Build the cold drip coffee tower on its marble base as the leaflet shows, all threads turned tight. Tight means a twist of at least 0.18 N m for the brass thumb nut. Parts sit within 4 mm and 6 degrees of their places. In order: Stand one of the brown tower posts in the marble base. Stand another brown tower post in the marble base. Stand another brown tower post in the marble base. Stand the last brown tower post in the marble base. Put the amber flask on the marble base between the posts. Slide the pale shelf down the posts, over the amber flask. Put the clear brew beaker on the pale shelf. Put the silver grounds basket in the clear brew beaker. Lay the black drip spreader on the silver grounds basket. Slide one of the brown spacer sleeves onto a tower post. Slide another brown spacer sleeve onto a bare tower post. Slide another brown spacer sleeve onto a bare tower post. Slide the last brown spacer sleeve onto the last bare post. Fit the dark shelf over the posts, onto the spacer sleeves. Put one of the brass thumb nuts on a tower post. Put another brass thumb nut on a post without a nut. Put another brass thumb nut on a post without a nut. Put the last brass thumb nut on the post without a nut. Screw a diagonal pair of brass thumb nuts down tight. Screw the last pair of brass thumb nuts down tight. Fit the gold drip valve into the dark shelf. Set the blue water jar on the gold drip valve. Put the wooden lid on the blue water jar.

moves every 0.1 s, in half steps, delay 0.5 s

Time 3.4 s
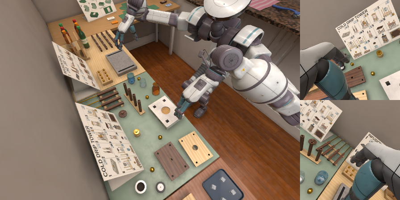C555 R460639475500600500423500436119t521486652i530630654m506630655e478644590 L542639345500600500577500564119t522514652i530370654m506370654e660639337

hold
R500494500 L500494500e494506500
R502482499e497498490 L501482502e484512501
R503466501e496490487 L501464502e474510504
R503452501e498478486 L503452501e472498505
R499442503e497466484 L502442499498500501500e468488506
R500442500e496466482 L500444500e470484505
R500452500501500502500e498468486 L498452501e475482506
R499460498e500468494 L498462501e483478505
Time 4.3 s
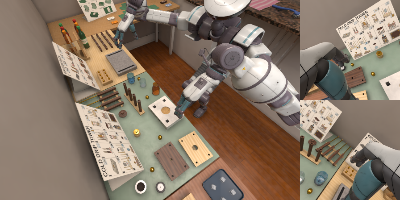C555 R460636474500600499423499436119t521486652i530630654m506630655e478644590 L542637346500600500577500564119t522514652i530370654m506370654e659641337

R500464500e501470496 L500464500e485480507
R500462500e503466495 L500460500e485478507
R500456500e503462495 L500456500e482474508
R499454498e503460495 L500454500e482474508
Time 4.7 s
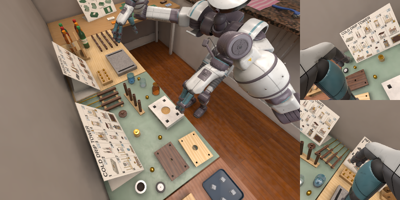C555 R460625475500600499423500436119t521486652i530630654m506630655e478638586 L542626346499600500577501564119t522514652i530370654m506370654e653639338

R499458498e503460497 L499460498e482480508
R499470498499500498500e505466503 L497472499e482486510
L497488499501500497500e482502508
R498498501 Le485508505
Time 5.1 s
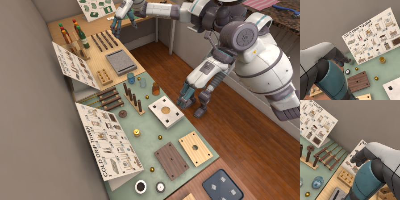C555 R460617475499600499423499436119t521486652i530630654m506630655e478632585 L542618346499600500577501564119t522514652i530370654m506370654e650635339

R498504501 L498504501
hold
hold
L502498499
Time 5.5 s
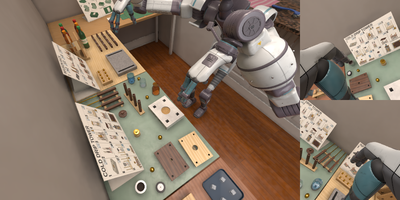C555 R460610474500600499423499436119t521486652i530630654m506630655e478624584 L542610345500600500577500564119t522514652i530370654m506370654e646631341

B501499499
B504494496
B509485491
B515476486
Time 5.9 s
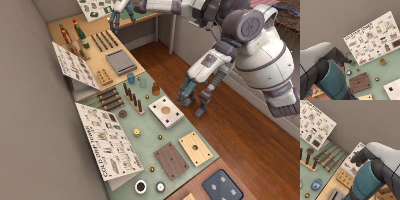C555 R460610474500600499423500436119t521486652i530630654m506630655e479624585 L541611345501600501577499564119t522514652i530370654m506370654e644632342

B518471482
B518471482
B515476485
B510484491
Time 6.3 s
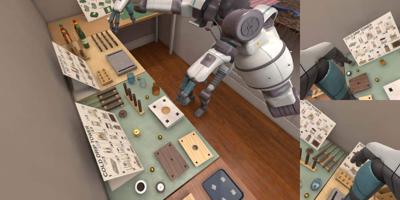C555 R459609476499600499423499436119t521486652i530630654m506630655e478623586 L540611346500600501577500563119t522514652i530370654m506370654e643632342

hold
hold
hold
hold
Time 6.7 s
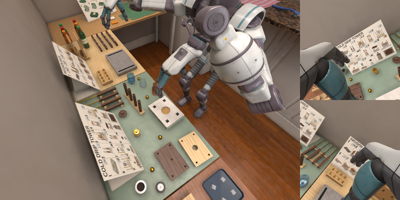C555 R443611489500600499420500440119t521486652i530630654m506630655e470623597 L518611356501600500580499560119t522514652i530370654m506370654e624632346

hold
hold
hold
hold
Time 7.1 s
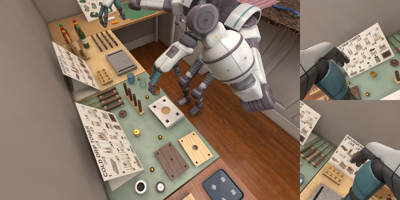C555 R441610492500600499419499441119t521486652i530630654m506630655e467624601 L515611358501600500581499559119t522514652i530370654m506370654e617632348

hold
hold
hold
hold
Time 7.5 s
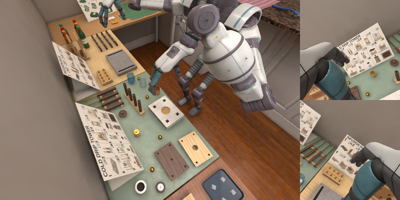C555 R441610492500600499419499441119t521486652i530630654m506630655e467623601 L514611358501600500581499559119t522514652i530370654m506370654e617632348

R503502495499500498500
R505506490496498495500
R510510484493498492500
R512514479492498488500
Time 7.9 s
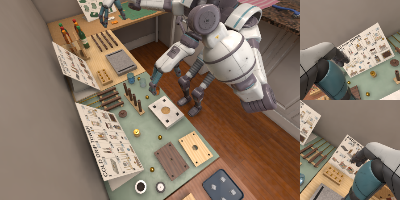C555 R441610492500600499419499441119t521486652i530630654m506630655e467623601 L515611358500600500581499559119t522514652i530370654m506370654e617632348

R518516471489498485500e499506498
R523518466486498481500e501508502
R526518462485498478500e501512502
R530520457483498472500e499516498
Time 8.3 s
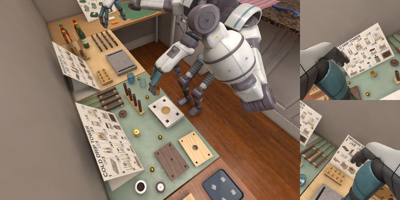C555 R442611491502600498420500440119t521486652i530630654m506630655e467624600 L515611358500600500581499559119t522514652i530370654m506370654e617632348

R536520453479498467500e501516496
R541520449477500461500e501520496
R544516448476500457500e501522497
R548512445477502453500e501524496
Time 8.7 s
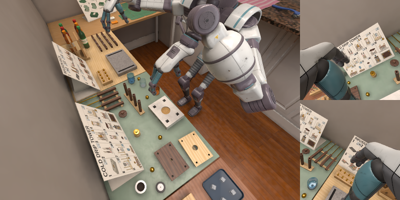C555 R446614485513599490421504439119t521486652i530630654m506630655e467625600 L514611358501600500581499559119t522514652i530370654m506370654e617632348

R550506444475504447500e502526493
R550500444475506441500e502532493
R548494447475508434500e503532497
R544486448476510430500e503532497
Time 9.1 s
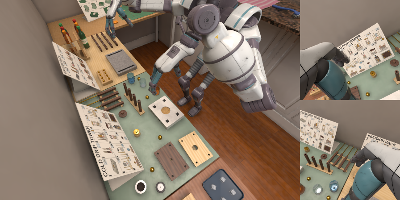C555 R455617474536591478424515437119t521486652i530630654m506630655e466629599 L514611358500600500581499559119t522514652i530370654m506370654e617632348

R538476448477512426500e505534496
R529468451477512419500e505532496
R518460452479514414500e505532494
R505454455482514411500e504530492
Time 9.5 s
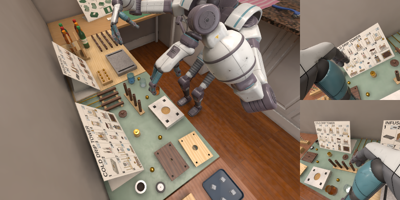C555 R466617463565567464431532435119t521486652i530630654m506630655e466634597 L515611358500600500581499559119t522514652i530370654m506370654e617632348

R491446452486514408500e502528487
R477444453487514406500e500522485
R466444452489514405500e498522482
R451446451490512402500e495516478
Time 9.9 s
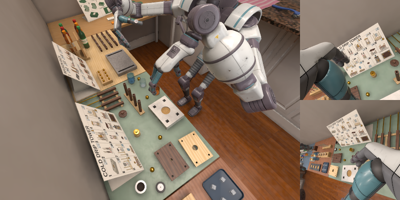C555 R475610452585521452449554433119t521486652i530630654m506630655e467640596 L514611358500600500581499559119t522514652i530370654m506370654e617632348

R439452448494512401500e493510471
R428464443498512400500e491504471
R421476441502512401500e488496470
R413492437504510400500e487494466
